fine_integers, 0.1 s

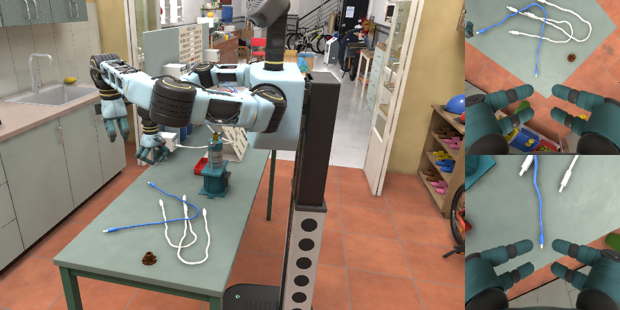R 499 -99 115, -3 2 -100, 64 77 0, 22, tips 19 -19 109, 19 20 109, -19 19 109, -19 -20 109. L 499 214 333, -4 -3 -100, -52 86 0, 22, tips 19 19 109, 19 -19 109, -19 -20 109, -19 19 109. Base. Camera 86 1158 722, 7 -91 -40, -100 -9 3
49867,-9906,11509,-10596,-29162,-187,2236,1852,-1901,10910,1857,1955,10928,-1857,1908,10872,-1857,-1963,10868,49870,21414,33342,8274,-29795,205,2167,1852,1903,10930,1857,-1884,10900,-1857,-1955,10907,-1857,1919,10889,0,0,0

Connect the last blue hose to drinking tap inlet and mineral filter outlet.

50192,-10560,11243,-10577,-29115,-250,2266,1851,-1945,10969,1857,1971,10937,-1857,1887,10861,-1857,-1966,10859,50287,20618,33306,8279,-29777,75,2166,1851,1902,10936,1857,-1878,10908,-1857,-1932,10896,-1857,1913,10897,1294,-3016,298
